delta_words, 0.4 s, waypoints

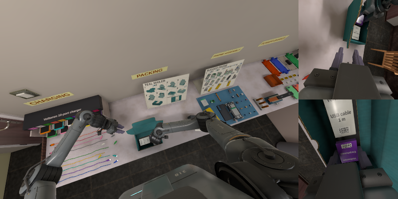R 46 952 0, 0 100 0, -28 0 96, 51. L -208 798 60, 58 79 -19, 26 -39 -88, 30. Base. Head -20 69. Camera 1847, 0 93 36, 100 0 0

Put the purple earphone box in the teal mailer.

R down 18 away 1 tipaway 0 open 15 L right 0 B500500500
